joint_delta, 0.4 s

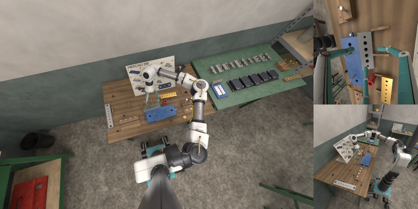R joints 101 31 -98 81 -65 97 -94, 498 -63 73, -40 8 -91, 72 -58 -37, 84, tips 0 -48 199, 42 25 200, -42 24 199. Torso joints 259. Base. Camera 138 -21 938, 36 -9 -93, -26 -97 0

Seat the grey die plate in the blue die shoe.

R483463501440506552282501t500500500i500500500m500500500 B500500500
